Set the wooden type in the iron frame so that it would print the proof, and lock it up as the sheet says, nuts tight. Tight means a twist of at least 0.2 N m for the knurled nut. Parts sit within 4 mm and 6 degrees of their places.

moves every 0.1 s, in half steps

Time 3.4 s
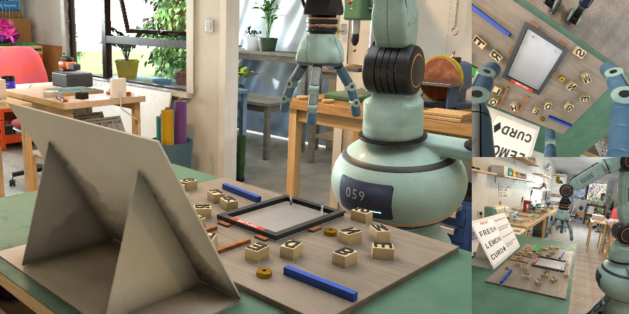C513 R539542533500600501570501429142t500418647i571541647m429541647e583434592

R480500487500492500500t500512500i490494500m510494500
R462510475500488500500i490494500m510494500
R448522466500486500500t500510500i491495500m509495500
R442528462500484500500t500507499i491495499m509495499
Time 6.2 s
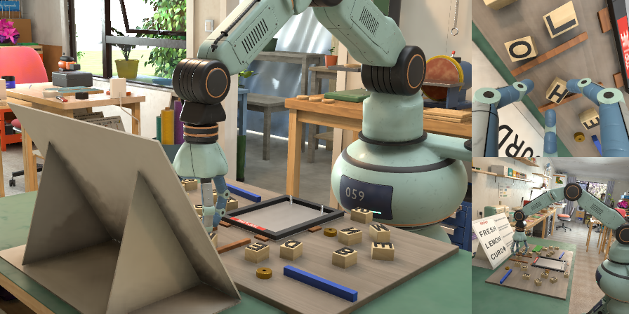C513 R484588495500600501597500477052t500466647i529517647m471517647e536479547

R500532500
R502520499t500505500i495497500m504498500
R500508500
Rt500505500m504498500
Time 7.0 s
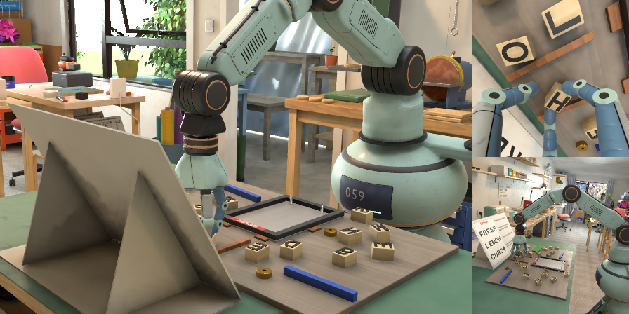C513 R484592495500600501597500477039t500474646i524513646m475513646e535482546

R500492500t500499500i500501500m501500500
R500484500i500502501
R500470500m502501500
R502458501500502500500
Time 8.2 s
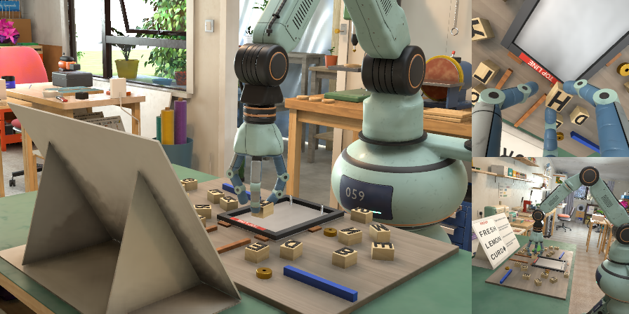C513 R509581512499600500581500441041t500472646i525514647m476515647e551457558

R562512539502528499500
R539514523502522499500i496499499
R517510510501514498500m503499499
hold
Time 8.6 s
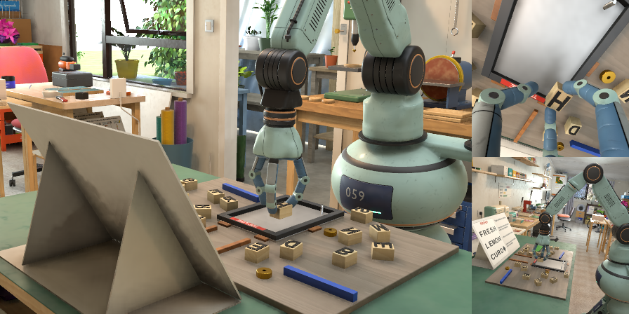C513 R519584518500600501570501428040t500472646i525514647m476514647e555454560

hold
Rm503499499
R500502500500498500500i496499499m504499499
R500512500500496500500m504499498
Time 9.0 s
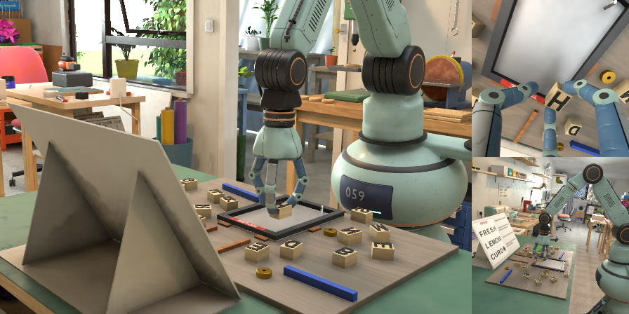C513 R519584518500600501570501429040t500472646i524514647m476513647e555454560

R500522500500494500500m504500498
R499526498
R499526498500498500500i495499499
R501518498
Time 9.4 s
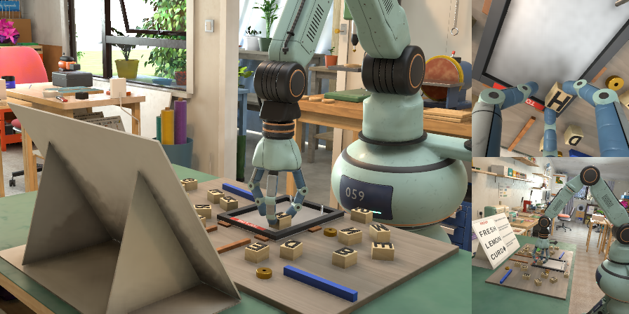C513 R519589518500600501572501431040t500472646i524514647m476514646e552457557

R503512495
R502508493
Rt500495501i500502499m500502500
Ri501503499m499503500
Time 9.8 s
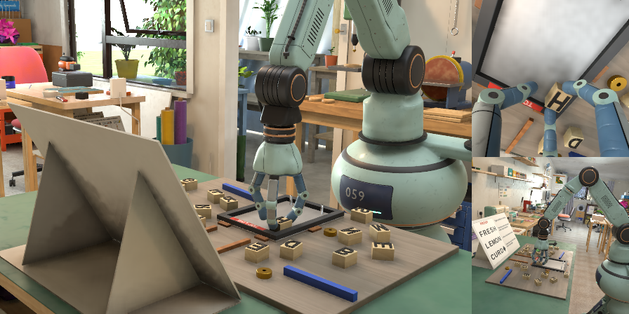C513 R519591517500600501572501431042t500470647i525514647m475514646e552458556

R499500502i501503499m499503500
Ri502502499m499503500
Rm498502500
Ri502500500m498500500
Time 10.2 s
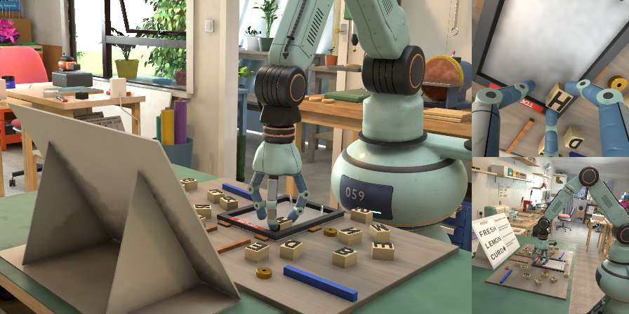C513 R519591517500600501572501431048t500468647i527517646m473517646e552458556

Ri502500501
hold
R500494500
R500486500t500498499i502501500m498501500
R500474500
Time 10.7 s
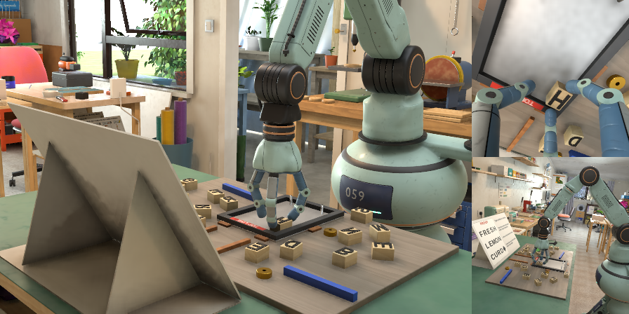C513 R519590517500600501572501431049t500468647i528517646m472517646e552457557

R502464501500496500500t500498500
R516466506500474500500i501500500m499500500
R537474513500450500500
R570478523500428500500
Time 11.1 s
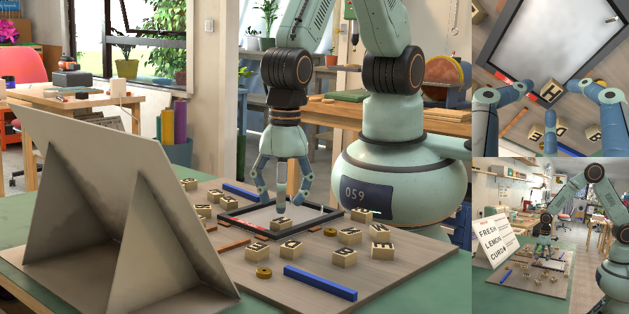C513 R523582518500600501584500446053t500465647i530517646m470517646e557452561

R598480532502412499500
R612484539502406499500
R612492539501406498500
R610498539501404498500
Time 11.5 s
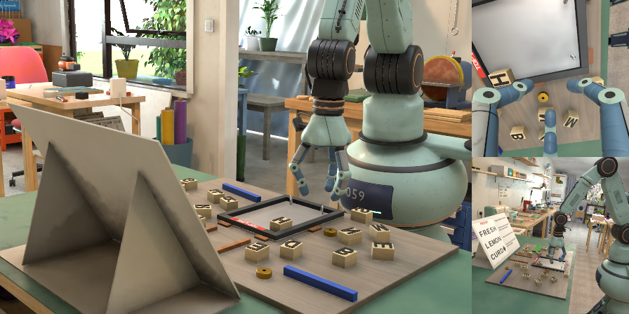C513 R542579526499600501600501503053t500465647i530517646m470517646e569444568

R605504538499406498500
R582512528499420498500
R552516517501436498500
R523512508501466498500
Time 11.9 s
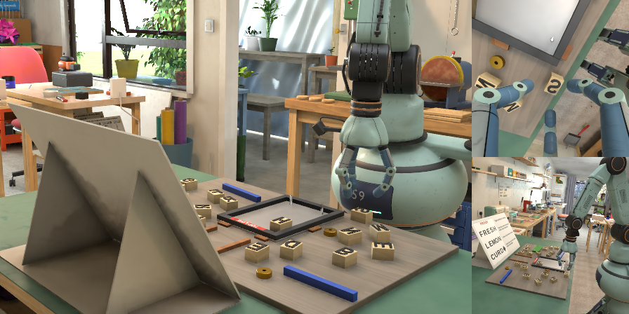C513 R562581533500600501578500563053t500465647i530517646m470517646e575441571

R507504502499488498500
hold
hold
R495516495500502500500
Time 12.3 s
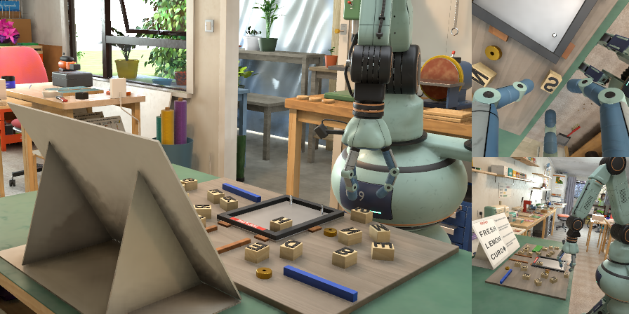C513 R564581534500600501570499571053t500465647i530517646m470517646e575441570

R490530492
R492538492500502500500
R495538495
R498530499
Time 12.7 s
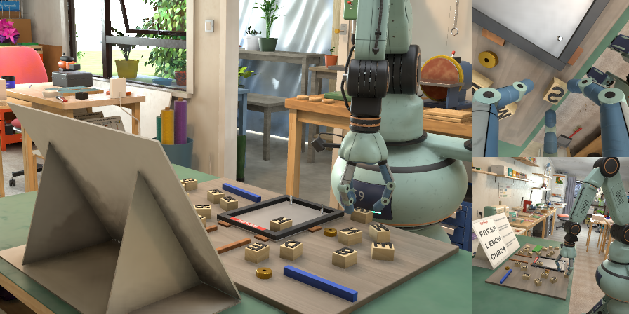C513 R562589532501600501571499570053t500465647i530517646m470517646e572445563

R499520498t500506500i496498500m504498500
hold
R500502500t500506500i496498500m504498500
Ri496498500m504498500
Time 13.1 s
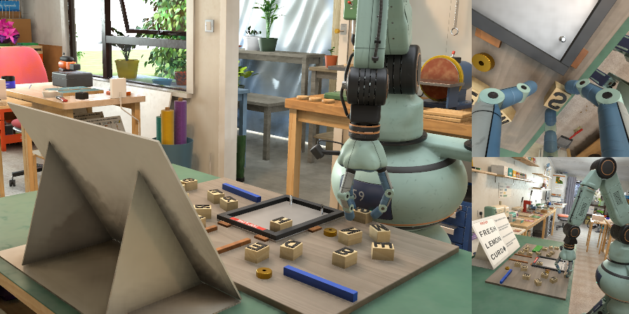C513 R562592532500600501571499570044t500471647i527516646m474515646e571447560

Rt500504499i496498499m504497499
Rt500501500i498499500m502499500
R500498500
R500492500
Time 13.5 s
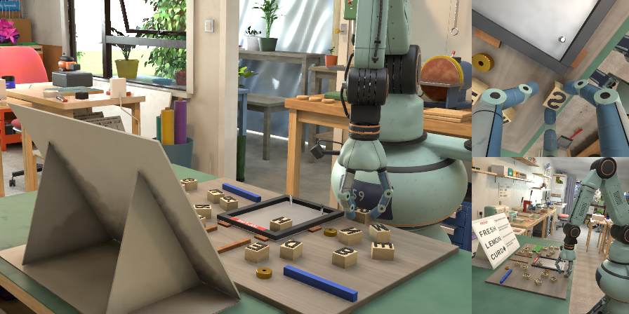C513 R562592532500600501571499570041t500473647i525514646m475514647e571447560

R500484500i498499500
R500470500m502499500
R498458501500504500500
R482462496500526500500i498499500m503499500
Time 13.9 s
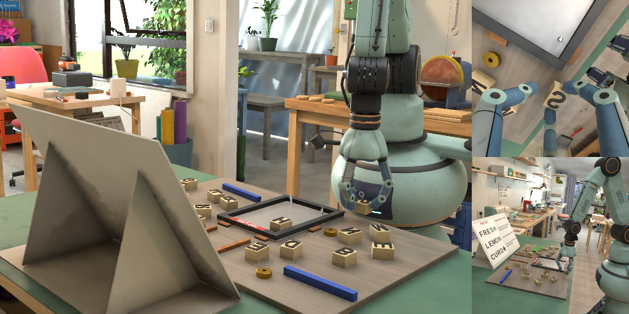C513 R562587532500600501572499570040t500473647i525514647m475514647e573443566

R461474492500552500500
R427480484500576500500i497499500
R397484480500590500500
R387490478502594499500m503500499
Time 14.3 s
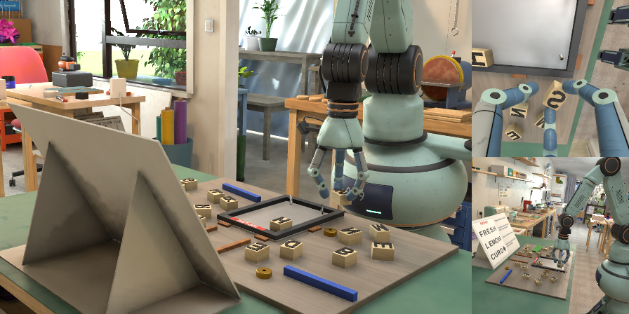C513 R547580529500600500597500523040t500473647i525514647m475514647e569443568

R385496479502596499500
R382504478501598502500i497500499
R389510478501594502500
R415516483501580502500i496500498
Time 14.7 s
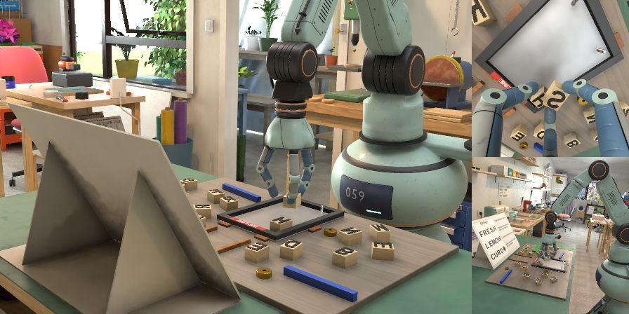C513 R525581524501600501591499460040t500473647i525514647m476514647e557450564

R447518489501562502500
R476512496499536502500m504500499
hold
hold
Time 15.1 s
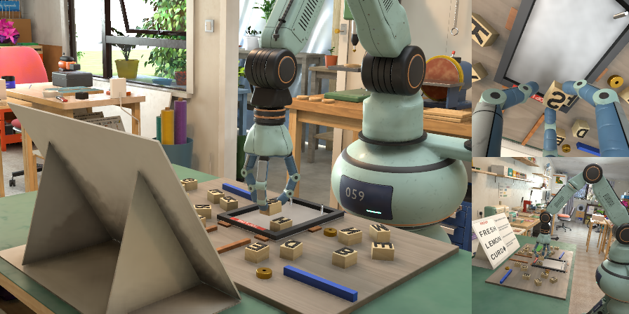C513 R515583522501600500569500428040t500473647i524514646m475514647e553453562

Rm504499498
hold
R500502500
R502512499503502503500i496500499
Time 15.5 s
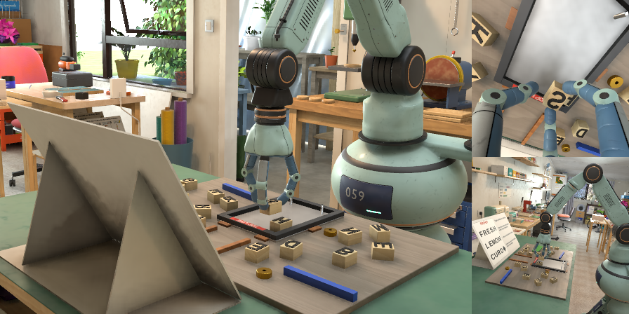C513 R515583522500600500570500428040t500473647i524514646m476514646e553453562

R504524499505506505500
R502528499
R500526500i495499499m504500499
R501518498
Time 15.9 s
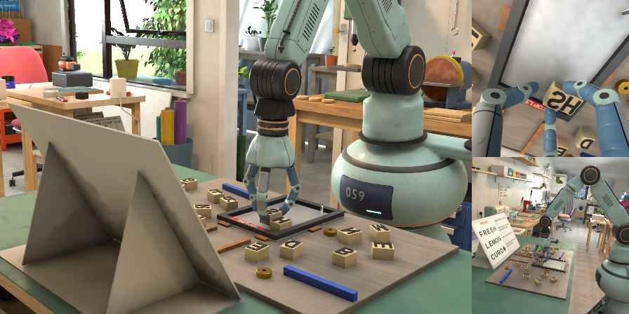C513 R516588522498600503568503427040t500473647i524514647m476514646e551456559

R503510495
R503506495
R501504496t500495500i500502499m500502500
Ri501503499m499503500
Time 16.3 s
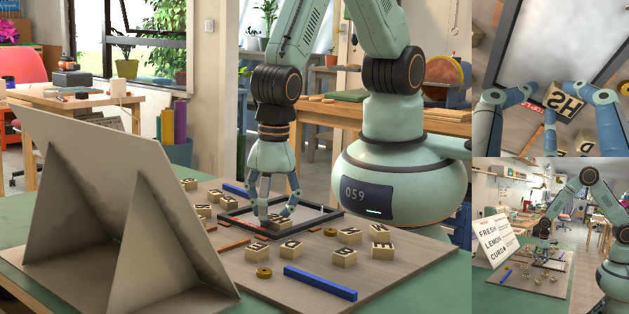C513 R516591521498600503568503426039t500473647i524514647m476514646e551457558

R498500501m499503500
R498500501i501503500m499502500
Ri501502500m499501500
Ri502500500m498500500
Ri502499501
hold
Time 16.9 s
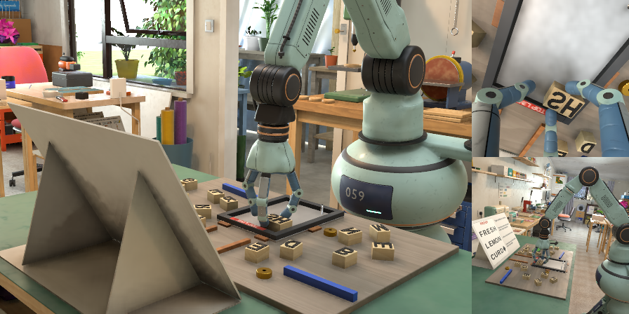C513 R516591521498600503568503427048t500468647i527517646m473517646e551458557

R500494500
R500486500t500498500i502501500m498501500
R500472500
R502462499500502500500t500498500
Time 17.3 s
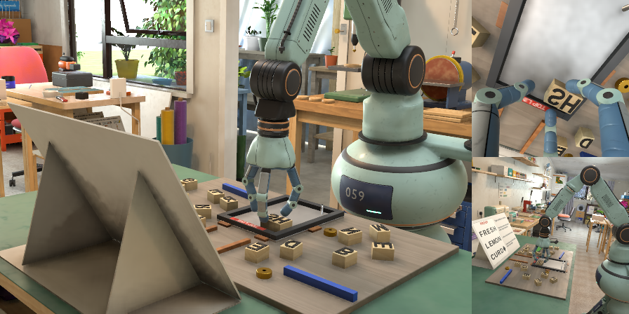C513 R516589521498600503568503427050t500467647i528517647m472517646e552456559

R514464492500512500500m499500500
R532474479500524500500
R558478460499536498500
R581480447499544498500
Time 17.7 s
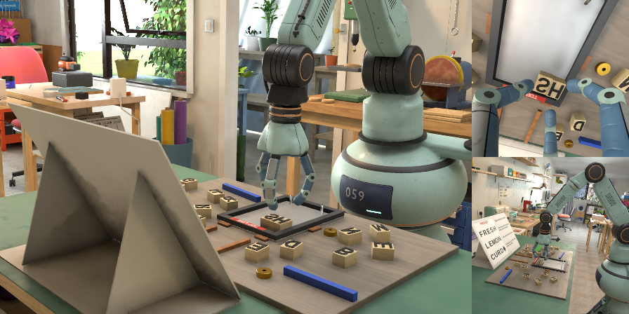C513 R523581516498600503554503416053t500466647i530517647m471517646e558452560

R592482440498546499500
R592488440498546499500
R593494438498548499500
R595498437497548497500
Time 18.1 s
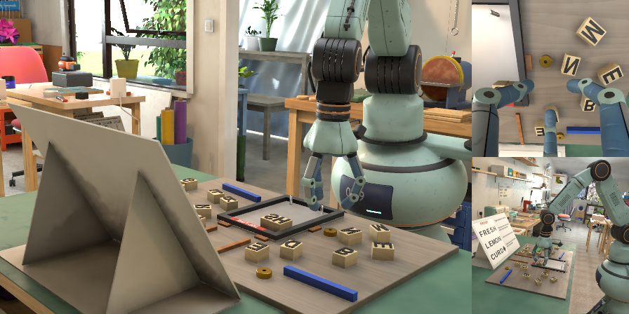C513 R543578504498600502521502402053t500466647i530517647m471517646e567451556

R595504437497548497500
R588510441498546499500
R567516455498540499500
R542518472498530499500
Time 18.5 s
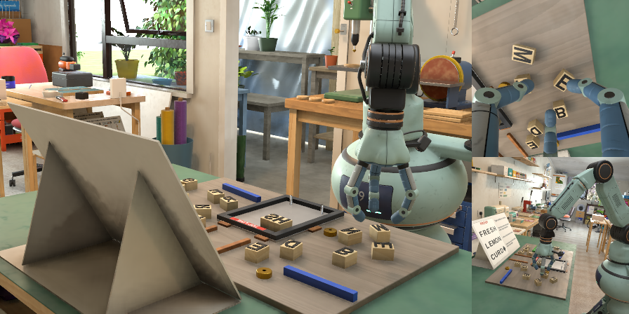C513 R562580492499600501488501401053t500466647i530517647m471517646e574453549

R519512487499518498500
R505504497499506498500
hold
hold
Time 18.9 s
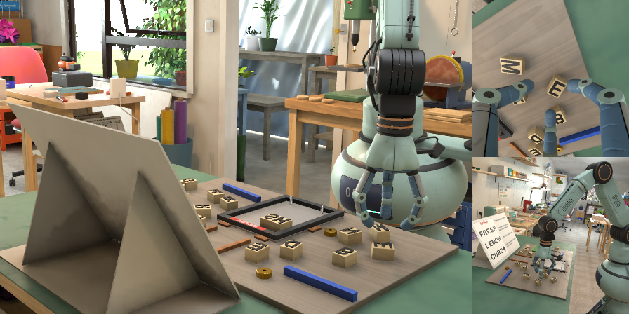C513 R564581490500600501480501402053t500466647i530517647m471517646e575454548

R496516499500496500500
R493532498500492500500
R493538498499492498500
R496538499
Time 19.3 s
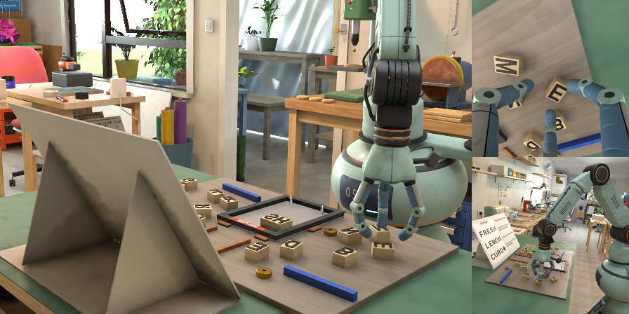C513 R563587490500600501484501401053t500466647i530517647m471517646e574457544

R498530501500498500500
R500520500t500506500i496497500m504498500
hold
Ri496497500m504498500
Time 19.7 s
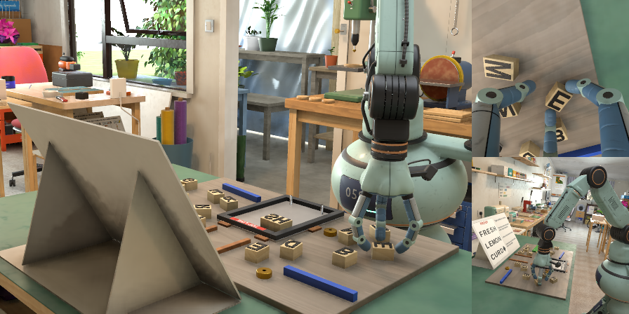C513 R563592490501600501485501401046t500470647i527516647m473516646e573460542

R500500500i498499500m501499500
Rt500504499i495498499m504497499
Rt500501500i498499500m502499500
Rt500503499i496498499m504498499
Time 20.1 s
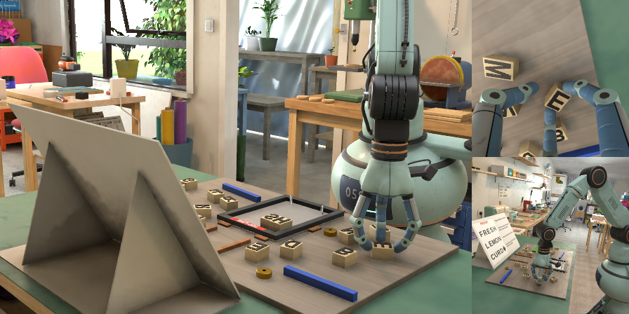C513 R563592490500600501485501401040t500473646i525514646m475514646e573460542

R500494500t500499500i499500500m502500500
R500484500
R501468502
R499456502500498500500
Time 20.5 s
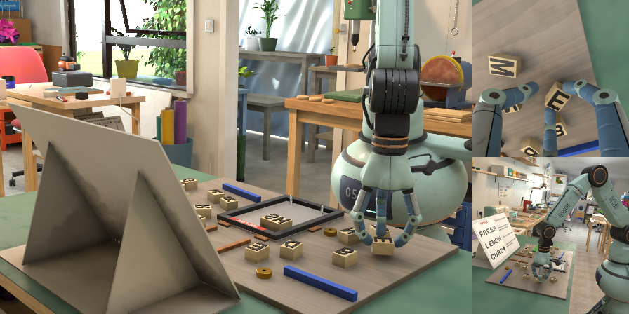C513 R563589490500600501485501401040t500473646i525514647m475514647e573458544

R485460512500488500500i498500500
R465470524500476500500m503499500
R438478546500464500500
R412482565500458500500
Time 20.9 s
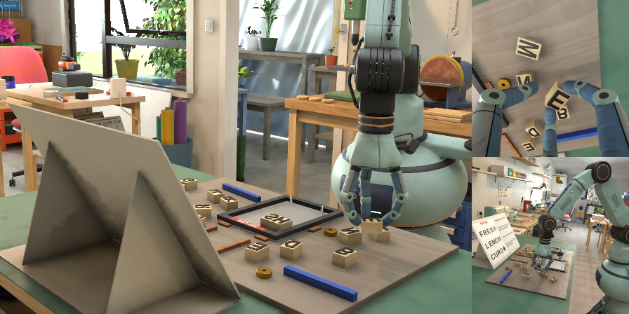C513 R558581494500600501498501400040t500473646i525514647m475514647e571453551

R400486574500454500500i497500499
R398492575501454502500
R398498575501454502500
R398502575501452502500m503500499
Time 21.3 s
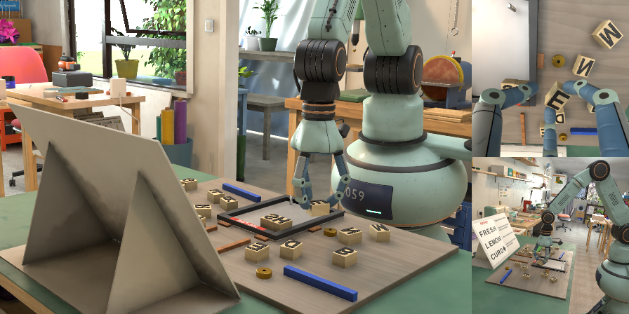C513 R533579511501600500536500407040t500473646i525514647m475514647e562450560

R398508575501454502500i497499499
R401514572502456501500
R427520553503462503500i496499499
R453522533501468504500
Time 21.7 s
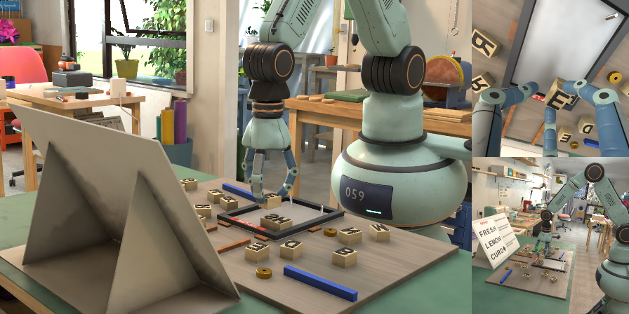C513 R514581524501600500562499422040t500473646i525514647m476514647e553452564

R479514514501482502500m504499499
hold
hold
Ri496500499
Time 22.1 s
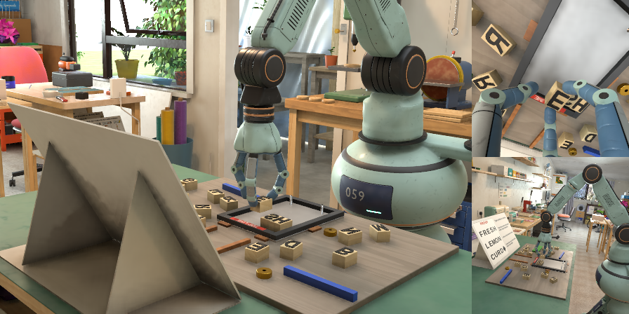C513 R510583527501600501571500429040t500473646i524514647m476514647e551453564

R500502500
R500512500
R500522500m504500498
R500526500498500501500
